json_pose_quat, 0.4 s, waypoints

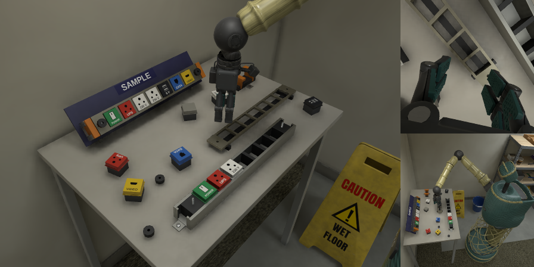R 688 -270 947, -1 1 -100, -48 88 2, 66. Base. Camera 278 399 1523, 45 -61 -65, -79 -61 2
{"arm": {"position": [0.688, -0.270, 0.947], "rotation": [0.003, 0.246, -0.969, -0.008], "gripper": 0.066}, "base": [0.000, 0.000, 0.000]}

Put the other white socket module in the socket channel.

{"arm": {"position": [0.761, -0.356, 0.946], "rotation": [0.002, -0.046, -0.999, -0.005]}}
